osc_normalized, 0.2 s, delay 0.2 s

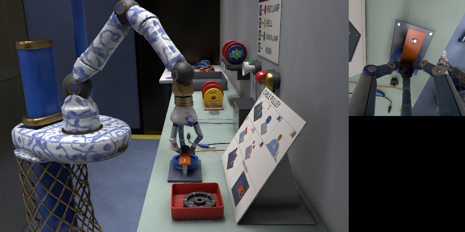R 506 33 932, 0 0 -100, -97 -24 0, 33, tips 0 -25 146, 20 12 146, -22 11 146. Base. Camera 1038 -882 1345, -51 82 -27, 85 52 -3

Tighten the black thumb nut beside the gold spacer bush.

[0.001, 0.001, 0.003, -0.003, 0.000, 0.660, 0.46, 0.000, -0.006, 0.000, 0.011, 0.010, 0.000, -0.002, 0.006, 0.003, 0.000, 0.000, 0.000]
